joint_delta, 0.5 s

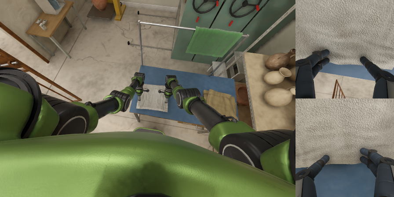R joints -14 34 18 7 -90 9, 494 -102 819, 3 0 -100, 100 6 3, 76, tips 0 -47 145, 12 45 146, -12 45 146. L joints -9 23 39 8 -99 11, 477 145 820, 4 0 -100, -100 -6 -4, 75, tips 0 47 145, 12 -46 146, -12 -46 146. Torso joints 828. Base. Camera 86 9 1807, 35 6 -93, 16 -99 0

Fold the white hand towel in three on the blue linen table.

R500500495500504499468t500517499i500485499m500484499 L500504490500503499472t500484499i500513500m500513500 B500500500
